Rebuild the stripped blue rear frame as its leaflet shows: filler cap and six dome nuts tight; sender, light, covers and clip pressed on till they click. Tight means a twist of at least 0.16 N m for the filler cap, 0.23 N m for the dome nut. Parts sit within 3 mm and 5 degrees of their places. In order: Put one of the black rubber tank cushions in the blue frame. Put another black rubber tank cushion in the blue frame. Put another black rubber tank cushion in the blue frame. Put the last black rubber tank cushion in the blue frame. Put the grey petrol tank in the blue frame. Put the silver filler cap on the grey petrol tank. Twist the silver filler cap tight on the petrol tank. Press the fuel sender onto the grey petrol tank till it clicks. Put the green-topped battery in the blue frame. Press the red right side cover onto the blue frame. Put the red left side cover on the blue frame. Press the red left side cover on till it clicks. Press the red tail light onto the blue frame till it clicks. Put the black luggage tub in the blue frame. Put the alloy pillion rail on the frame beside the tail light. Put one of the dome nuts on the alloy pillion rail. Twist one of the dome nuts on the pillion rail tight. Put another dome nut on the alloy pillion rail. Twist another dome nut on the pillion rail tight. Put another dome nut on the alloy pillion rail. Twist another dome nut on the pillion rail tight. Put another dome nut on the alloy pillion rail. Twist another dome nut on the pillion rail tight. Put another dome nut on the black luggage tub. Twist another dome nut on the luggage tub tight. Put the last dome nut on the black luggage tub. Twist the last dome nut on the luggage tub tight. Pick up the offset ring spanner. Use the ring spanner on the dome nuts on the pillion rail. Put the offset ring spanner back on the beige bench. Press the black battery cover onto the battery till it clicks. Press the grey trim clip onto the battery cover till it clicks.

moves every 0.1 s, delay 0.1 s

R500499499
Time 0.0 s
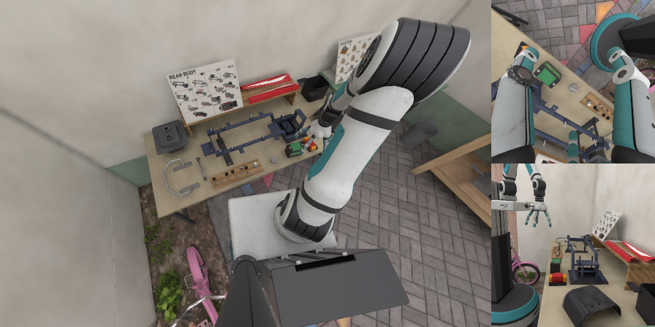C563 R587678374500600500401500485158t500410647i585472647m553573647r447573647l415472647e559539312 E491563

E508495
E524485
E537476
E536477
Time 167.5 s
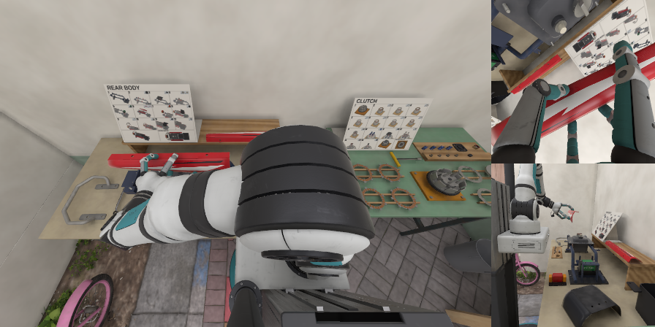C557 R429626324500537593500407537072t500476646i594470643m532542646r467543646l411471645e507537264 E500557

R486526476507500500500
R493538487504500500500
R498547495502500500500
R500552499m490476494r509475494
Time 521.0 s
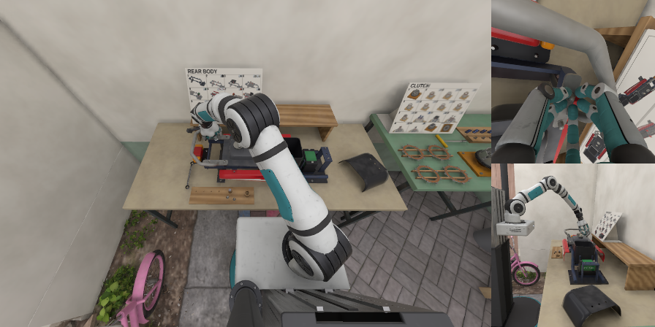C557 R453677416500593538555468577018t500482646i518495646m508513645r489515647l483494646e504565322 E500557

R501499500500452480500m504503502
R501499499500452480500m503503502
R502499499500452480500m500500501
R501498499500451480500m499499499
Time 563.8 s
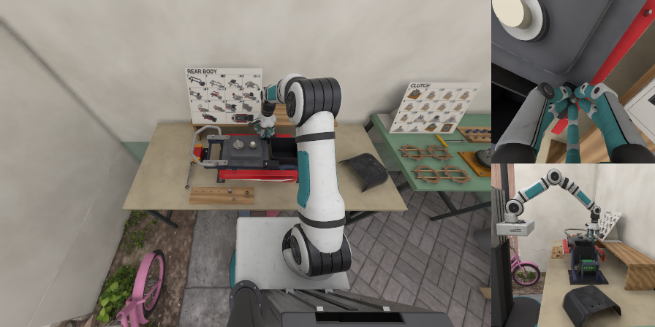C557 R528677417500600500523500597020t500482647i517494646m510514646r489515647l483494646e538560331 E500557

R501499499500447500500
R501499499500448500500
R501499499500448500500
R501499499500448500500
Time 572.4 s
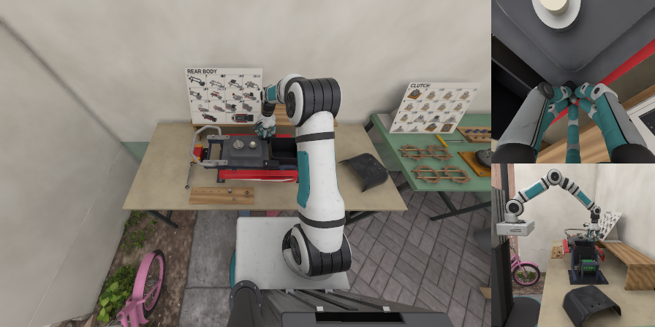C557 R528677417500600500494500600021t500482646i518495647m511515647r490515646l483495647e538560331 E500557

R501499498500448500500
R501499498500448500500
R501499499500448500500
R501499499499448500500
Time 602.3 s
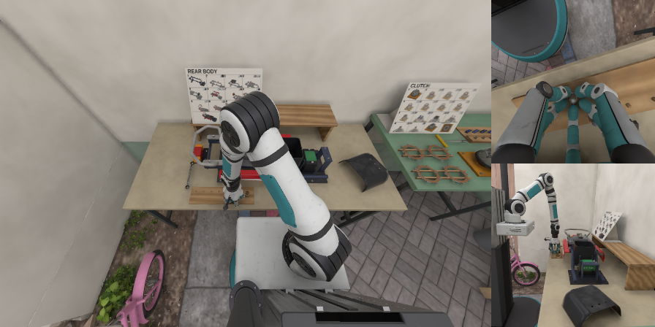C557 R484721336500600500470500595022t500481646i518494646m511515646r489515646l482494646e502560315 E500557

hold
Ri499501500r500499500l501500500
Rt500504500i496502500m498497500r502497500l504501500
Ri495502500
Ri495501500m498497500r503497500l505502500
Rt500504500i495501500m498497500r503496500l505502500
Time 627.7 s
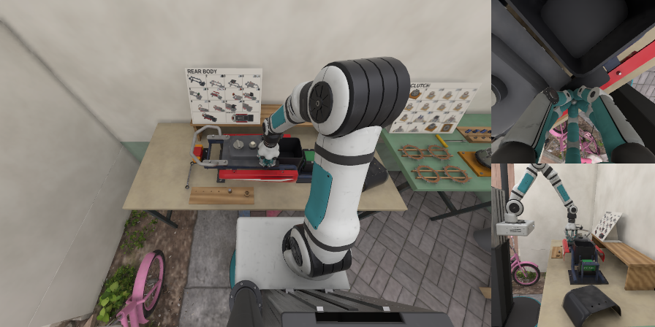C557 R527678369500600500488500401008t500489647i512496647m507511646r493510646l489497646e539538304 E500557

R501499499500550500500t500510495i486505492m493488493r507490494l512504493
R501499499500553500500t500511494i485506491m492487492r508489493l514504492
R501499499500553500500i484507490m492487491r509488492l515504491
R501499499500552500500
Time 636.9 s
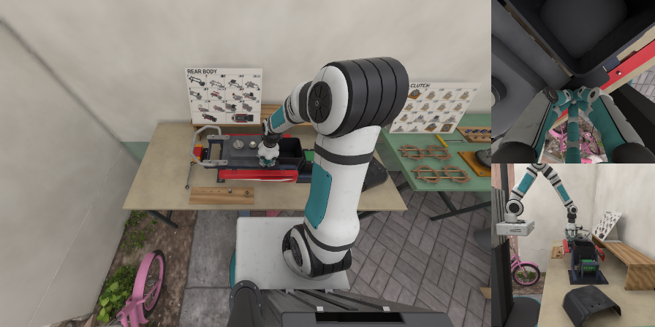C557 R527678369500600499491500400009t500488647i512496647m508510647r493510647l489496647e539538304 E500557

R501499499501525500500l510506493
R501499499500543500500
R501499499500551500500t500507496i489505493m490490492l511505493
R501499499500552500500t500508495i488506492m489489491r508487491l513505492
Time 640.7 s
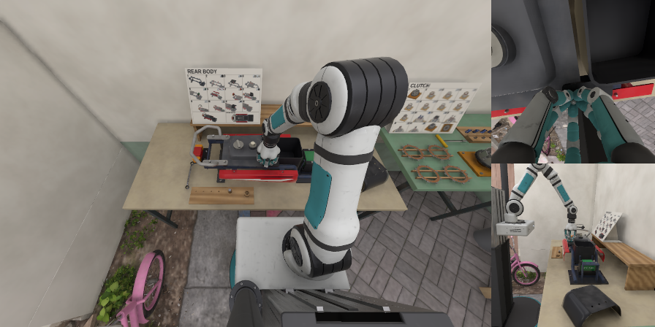C557 R527679369501600500542499409010t500488646i512496646m508511648r492511647l488496647e539538304 E500557

R501497499500499501500t500499500m500500499r500500499l499500500
R501497499i501500499m500501499r500501499
R501497499500491500500t500496499i504499499m502503499r498503499l497499499
R501498499501471500500t500497500m502504500r497504500
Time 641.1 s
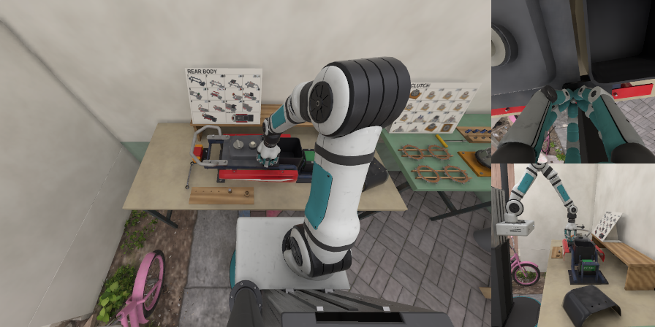C557 R527678369500600500543500410012t500487646i513496646m509512647r491512647l487496647e539538303 E500557

R500499499500455500500m502503500r498503500l496499499
R501500499500449500500t500499500i502499501l497499500
R501500499500447500500t500499501
R501499499500447500500
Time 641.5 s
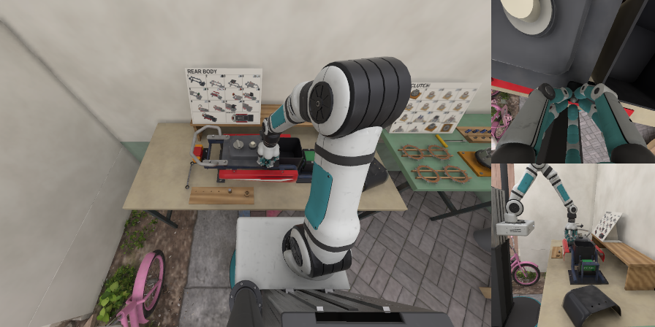C557 R527678369500600500589500455020t500484646i517495646m510515647r489515647l483494646e539538303 E500557

R501499499500448500500
R501499499500448501500t500499500r501500500
R501499499500447501500
R501499499500447500500
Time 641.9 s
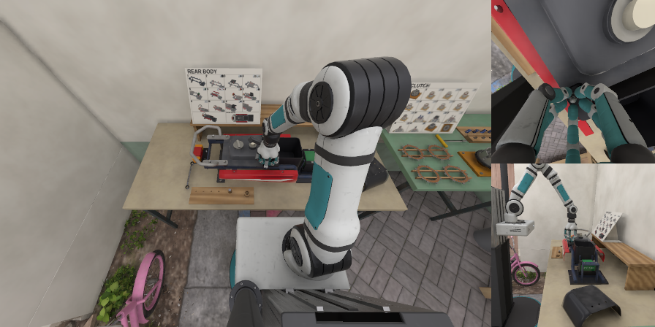C557 R527678369500600500598500521020t500483647i517495646m511515647r489515647l483494646e539538303 E500557

R501499499500448500500
R501499499500448500500
R501499499500447500500
R501499499500447500500
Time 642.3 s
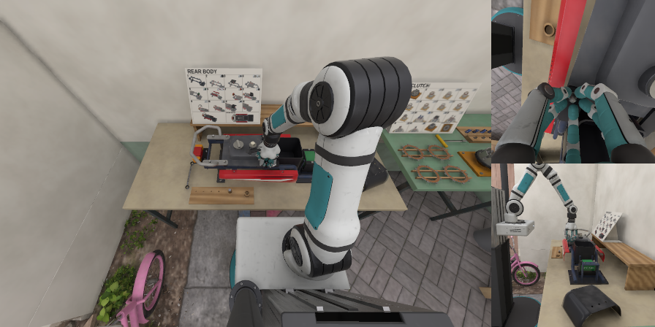C557 R527678369500600500555500583021t500482647i517495646m511515647r490515647l483494646e539538303 E500557

R501499499500448500500
R501499499500448500500
R501499499500447500500
R501499499500447500500
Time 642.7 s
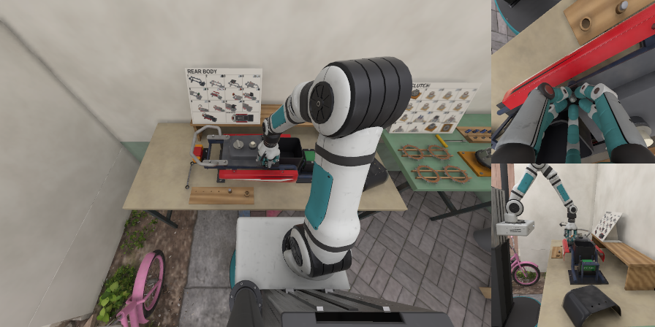C557 R527678369500600500471500596021t500482647i517495646m511515647r490515647l483494646e539538303 E500557

R501499499500448500500
R501500499500448500500
R501500499500447500500
R501499499500447500500
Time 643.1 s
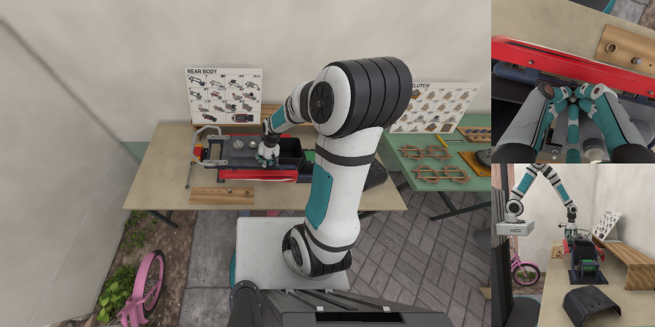C557 R527678369500600500418500557021t500482647i517495646m511515647r490515647l483494646e539538303 E500557

R501499499500448500500
R501501499500448500500
R501503499500454500500
R501502499500473500500
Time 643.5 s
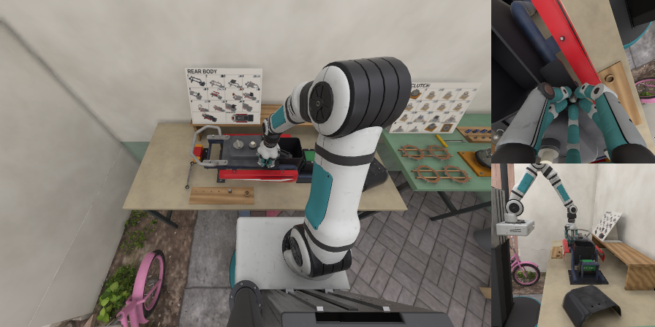C557 R527678369500600500402500483021t500482647i517495646m511515647r490515647l483494646e539538304 E500557

hold
hold
Rt500501500m500499500r500499500
Rt500505500i496501500m498496500r502496500l503501500
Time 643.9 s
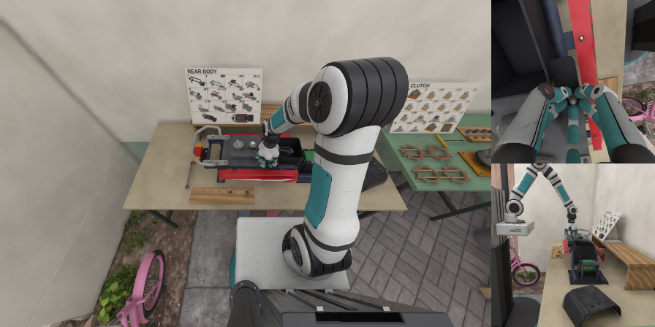C557 R528679369500600500408500460020t500482647i517495646m511515647r490515647l483494646e539538304 E500557

Rt500505500m497496500r503496500l504501500
Rt500505500i495501500m497495500r503496500
Rt500506500i495501500m496495500r503495500l504502500
Rt500500499i495502500m496495500r503495500l504502501
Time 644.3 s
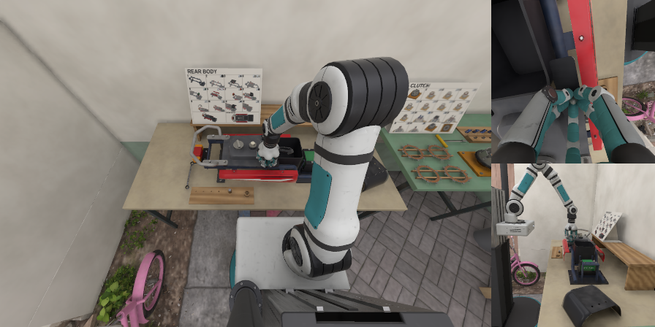C557 R528679369500600500408500460011t500487647i513496647m508511647r492511647l486495646e539538304 E500557

R500499499i500500499m499499499r501499499l504502500
Rt500505498i497501498m497496498r503497498l502501499
Rt500510497i491503495m494492495r506493495l507502495
Rt500513494i485505492m490487491r509488492l512504492
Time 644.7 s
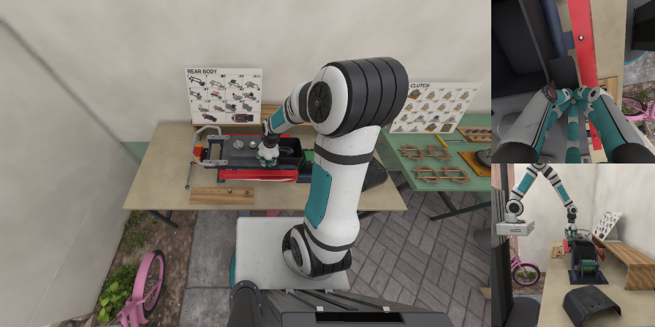C557 R527679369500600500408500460009t500487648i513496647m507510648r493510647l488496647e539538304 E500557

Rt500514492i482506489m489485488r510486489l515504490
R501499499500515500500t500514492r510486490
R501499499500536500500i484505490m490485489l514503491
R501499499501549500500i484504490
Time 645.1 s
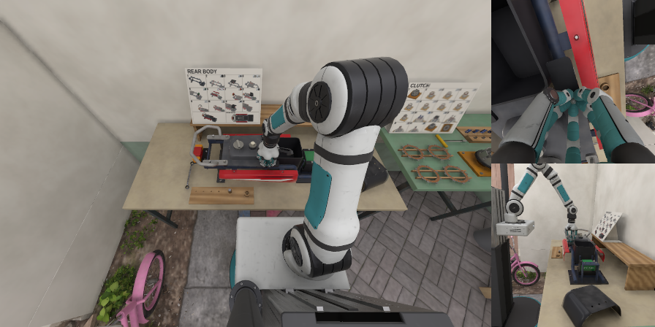C557 R527679369500600499401500484007t500488648i512497647m507509647r494509647l489497646e539538304 E500557

R501499499501552500500
R501499499500553500500
R501499499500553501500
R501499499500552500500
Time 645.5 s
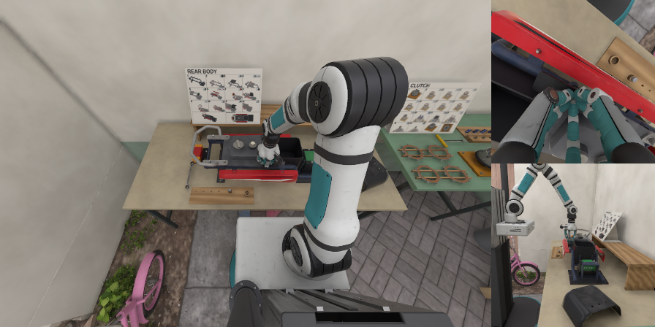C557 R527679369500600500413501549007t500488648i512497647m507509647r494509647l489497646e539538304 E500557

R501499499500552500500
R501499499500553500500
R501499499501553500500i484502490r509486490l514502491
R501499499501553500500
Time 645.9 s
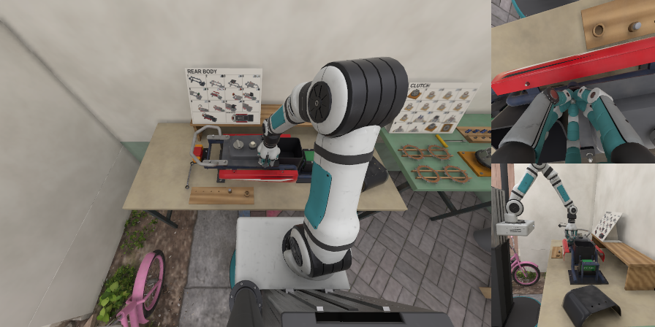C557 R528679369500600500472501596007t500488648i512497647m507509647r494509647l489497646e539538304 E500557

R501499499500553500500
R501499499500553501500
R501499499501552500500
R501499499501552500500
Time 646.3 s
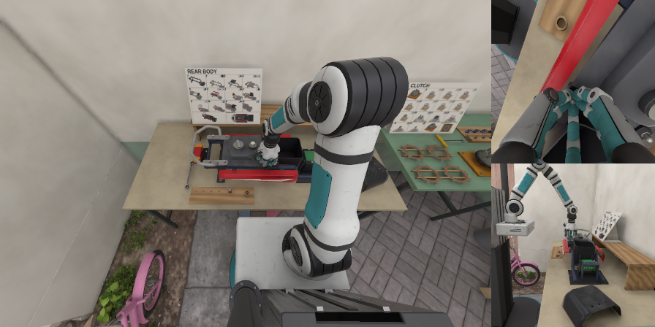C557 R528679369500600500556500583007t500488648i511496647m507509647r494509647l489497646e539538304 E500557

R501499499500553500500r508486490l515501491
R501499499500553500500
R501499499500553500500
R501499499501553500500i484504491m489487490l515500492
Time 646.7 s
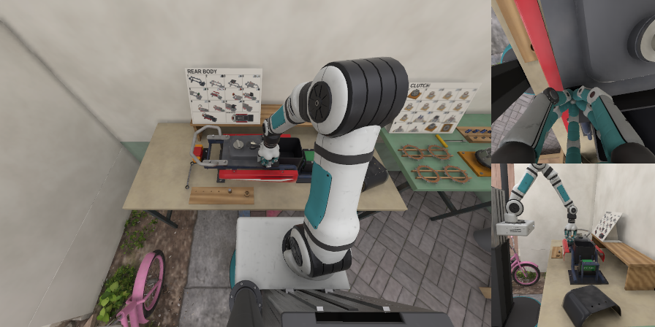C557 R528679369500600499598500520007t500488648i511495646m508508647r495510647l488498646e539538304 E500557

R501499499501553500500
R500499499500552500500i486507491m487489490r505484491l516497491
R500499499500552500500
R501499499500537500500i487509491m485491490r502482490l517496490
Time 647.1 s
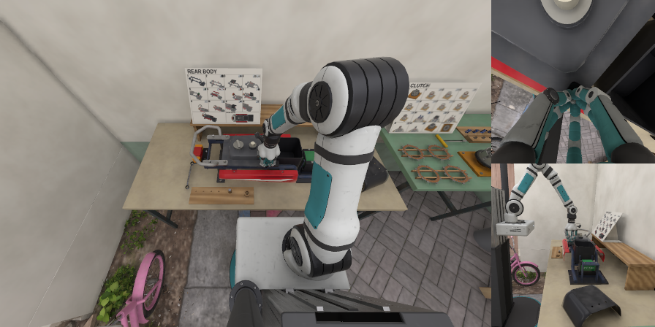C557 R528679369500600500589500455007t500489647i509494646m509506647r497511647l489496646e539538304 E500557

R501499499500517500500t501513493i488509492r501480490l515502491
hold
Rt501513493i489510492m484491490r500480490l514505492
Rt501511493i489507492m489490491r503482490l512504492
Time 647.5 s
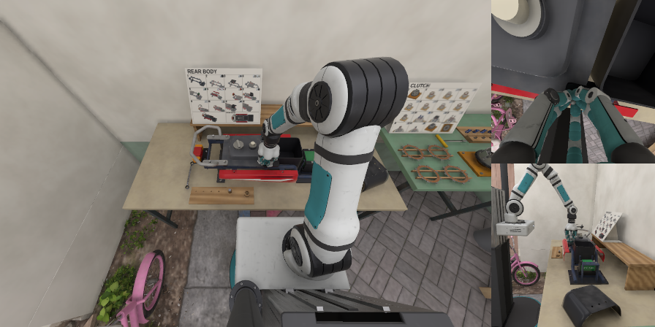C557 R528679369500600500576500434007t500489647i509494646m509507647r497512647l490494646e539538304 E500557

Rt500505497i495504497m493496496r502492496l506502496
R501498499t500499500i500499500m501500500r501500500l500499500
R501498499500499500500i501500500r499500500
R501498499m500501500r499500500l500499500
R501498499t500500499i501500499r499500499l500500499
R501498499t500498499i502500499m500502499r498501499l498499499
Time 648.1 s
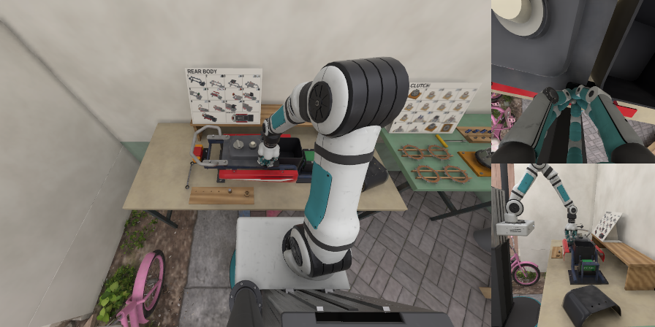C557 R528679369500600500576500435011t500487648i511493647m511508648r496514647l488493646e539538304 E500557

Rt500494499i506499499m502506499r495504499l495499499
R501500499500501500500t500495500i505501501m502508499r493503500l495500501
Rt500497500i504501501m501505500r495501500l496501501
Rm499502500l499501501
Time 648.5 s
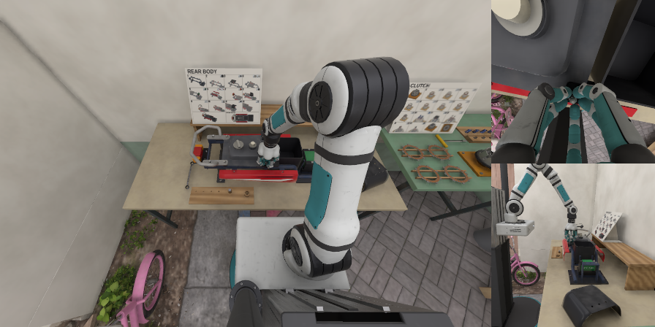C557 R528679369500600500576500435020t500482647i516493646m512513646r491516646l484493646e539538304 E500557

Ri501501500r499499500l500501500
hold
Rt500499500i501500500m500501500r499500500l499500500
R501498499i501500500l499500500
R501495499i501500500
R501493499
R501492499
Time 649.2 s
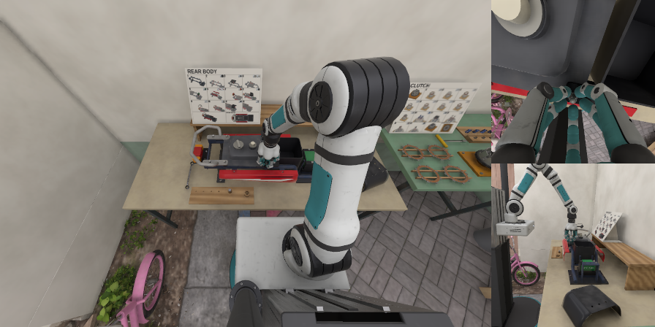C557 R528678369500600500576500435022t500481647i518494647m511515646r489515646l482494646e539538303 E500557

R501494499
R501496499
hold
hold
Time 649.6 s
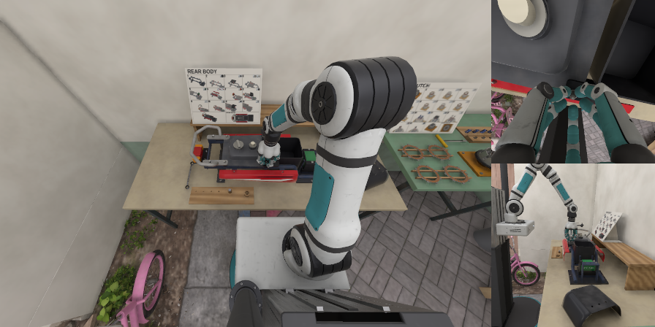C557 R528676369500600500576500435022t500481647i518494647m511515646r489515647l482494646e539537302 E500557

R497491498501499500500
R492483496501497500500
R483481493500492500500
R474484490499488500500
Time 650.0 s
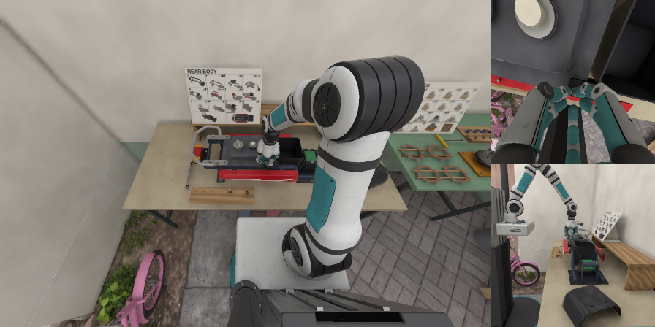C557 R526672368500600501577500436022t500481647i518494647m511515646r489515647l482494646e539536299 E500557

R465490489500485500500
R461495487500483500500
R465498487500484501500
R473499490500487501500
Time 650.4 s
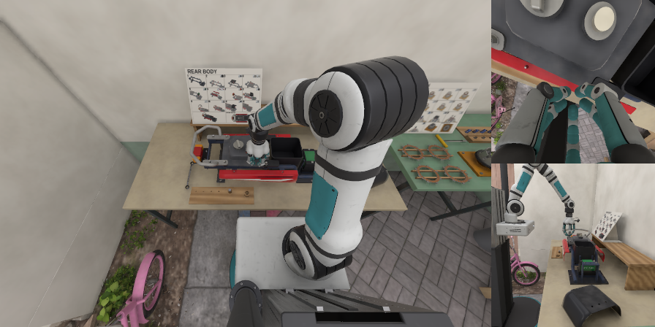C557 R512668364501600500589499454022t500481647i518494647m511515646r489515647l482494646e535535295 E500557

R485499494
hold
hold
hold
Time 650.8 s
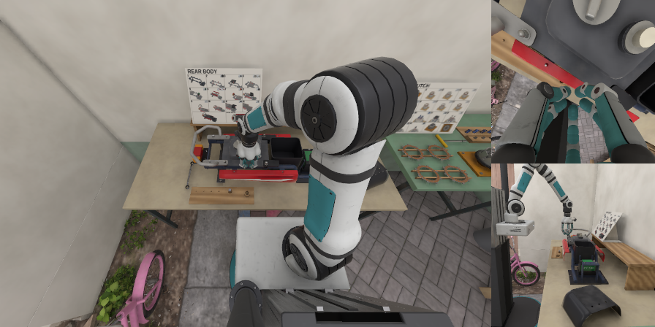C557 R504668362500600500593500464022t500481647i518494647m511515646r489515647l482494646e533535294 E500557

hold
B500501500
R501499499500499500500 B503509500
B508523499
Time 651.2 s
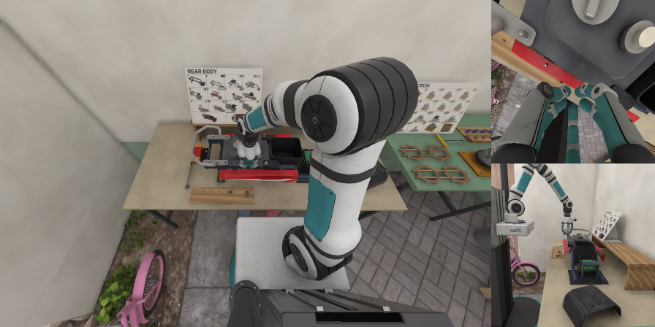C557 R504668362500600500593500464022t500481647i518494647m511515646r489515647l482494646e533535294 E500557

B513537498
B515544498
B513541499
B509530499
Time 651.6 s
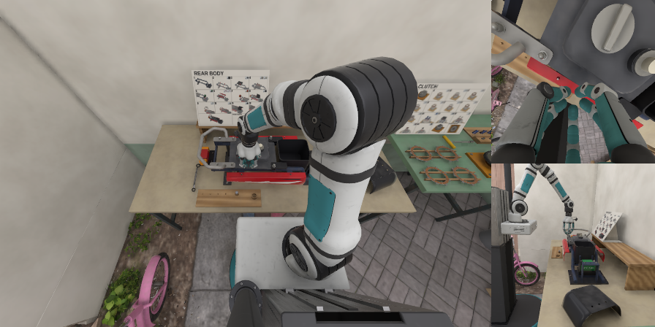C557 R504668362500600500594500465022t500481647i518494647m511515646r489515647l482494646e531535294 E500557

B504513500
hold
hold
hold
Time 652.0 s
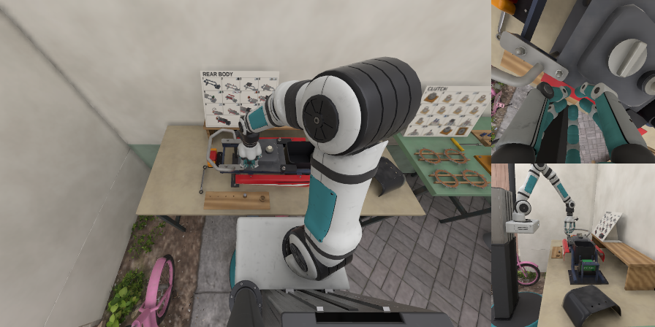C557 R505668361500600500594500465022t500481647i518494647m511515646r489515647l482494646e534534293 E500557

hold
hold
hold
hold
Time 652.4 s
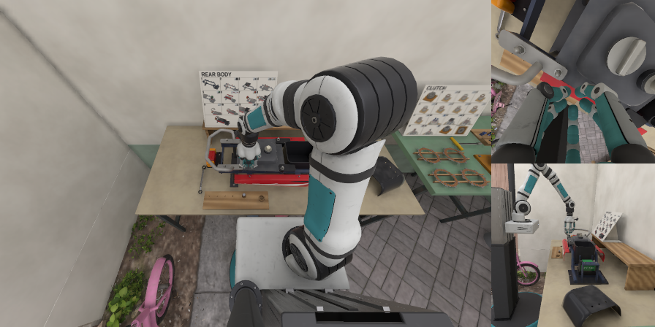C557 R504668362500600500594500465022t500481647i518494647m511515646r489515647l482494646e533535294 E500557

R488491499502494499500
R473482499503488497500
R458478499504482494500
R450480499505478492500
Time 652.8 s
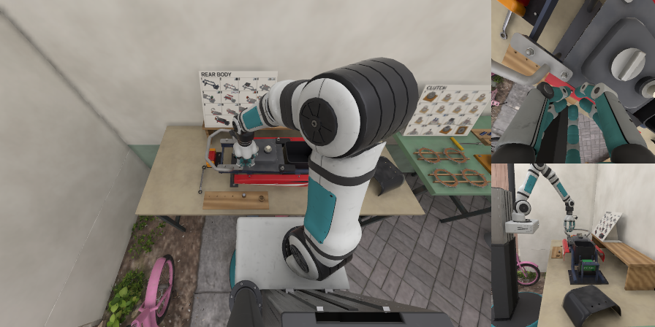C557 R498665362502600502596498473022t500481647i518494647m511515646r489515647l482494646e531534292 E500557

R443486500505475491500
R439491500505473490500
R436496500504472489500
R435498499503472488500
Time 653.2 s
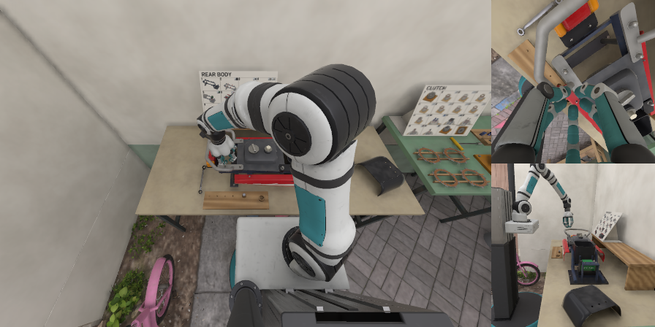C557 R475658363514598512599485508022t500481647i518494647m511515646r489515647l482494646e521537293 E500557

R435500499503472488500
R435500500502472487500
R436500500501473486500
R439503501500475485500
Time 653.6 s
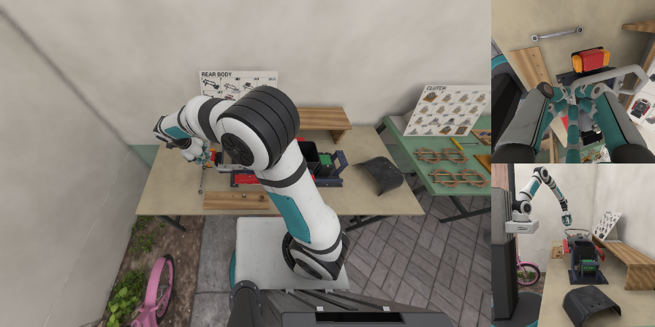C557 R447658364525594524582467546022t500481647i518494647m511515646r489515647l482494646e502547296 E500557

R450511505500478487500
R464521510500481489500
R482534516500485491500
R497545522500489493500
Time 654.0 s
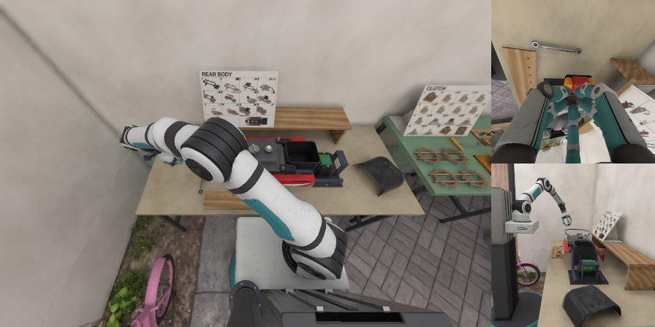C557 R426663367534588533555453569022t500481647i518494647m511515646r489515647l482494646e485565299 E500557

R507553526500492495500
R511556527500494496500
R513558527500494496500
R513556527500494496500
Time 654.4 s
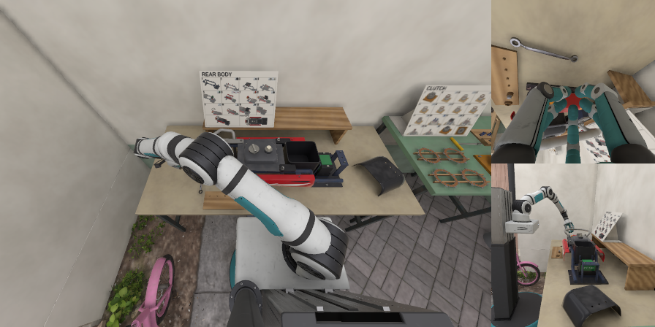C557 R426684377538585537540449576022t500481647i518494647m511515646r489515647l482494646e478581306 E500557

R513551524500495497500
R511543521500495498500
R510532516500497499500
R508522510500498500500
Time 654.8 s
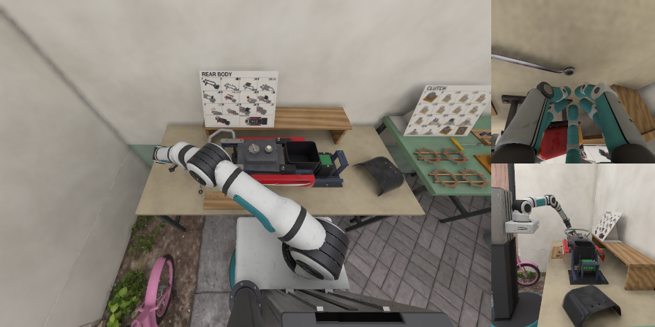C557 R431708388540583539530448580022t500481647i518494647m511515646r489515647l482494646e476602314 E500557

R506513506500499500500
R505508503
hold
R502499500
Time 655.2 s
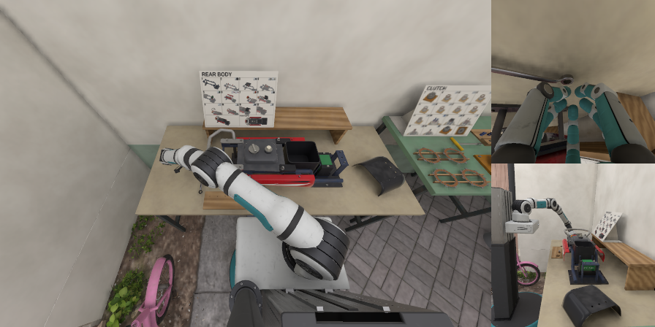C557 R433714391540583539530448580022t500481647i518494647m511515646r489515647l482494646e476605316 E500557

hold
hold
R501499499
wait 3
R504503502
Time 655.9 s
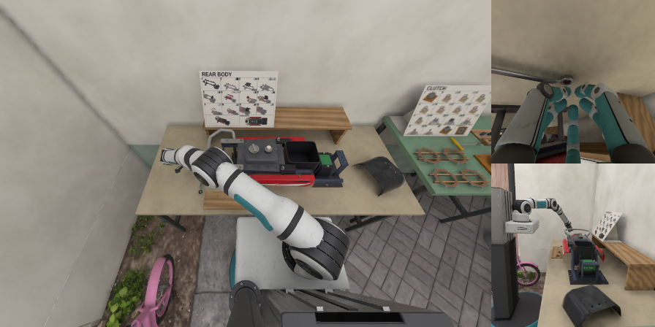C557 R433714391540583539530448580022t500481647i518494647m511515646r489515647l482494646e476605316 E500557

R506508505500501500500
R507510506
R506509504
R504508502
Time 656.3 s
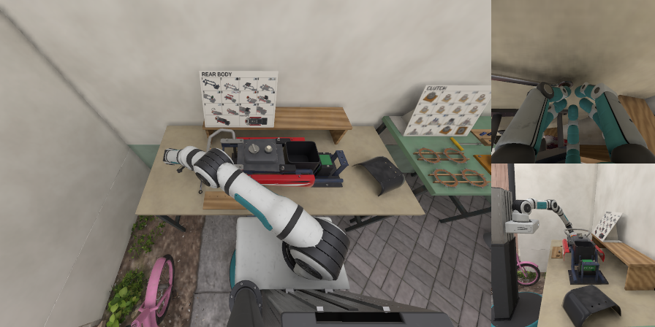C557 R435718393541583539530448580022t500481647i518494647m511515646r489515647l482494646e477608317 E500557

R502507500
R501504499
R501502499
R497501499t500495502
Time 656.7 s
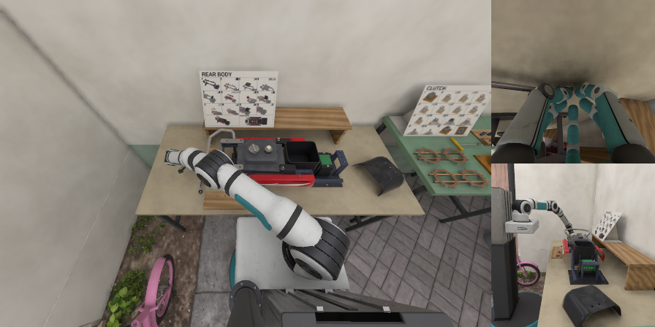C557 R435720394541583539530448580019t500485645i518494647m511515646r489515647l482494646e477611318 E500557

R493501498t500494503
R490500497
R489500497
R489500497t500495503
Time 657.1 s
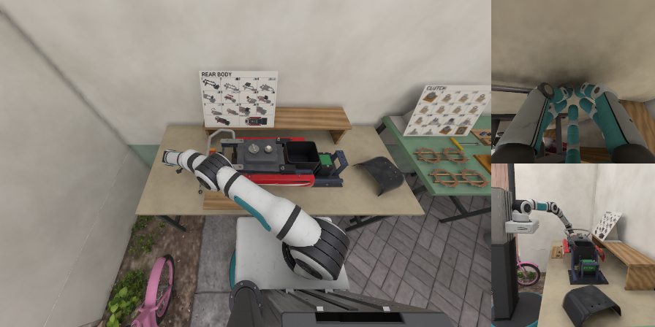C557 R432720394540583539530448580021t500483646i518494647m511515646r489515647l482494646e476614317 E500557

R489500497t500494503
R489500497
R490501497
R494501497t500493502
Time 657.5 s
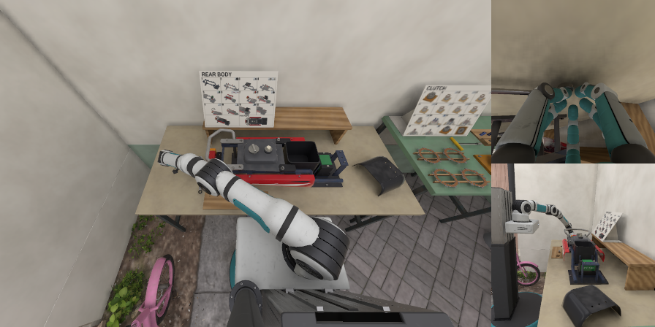C557 R427720393541583539530448580021t500483646i518494647m511515646r489515647l482494646e475620315 E500557

R498500498t500493503
R501495498
R501489498t500493503
R501482498
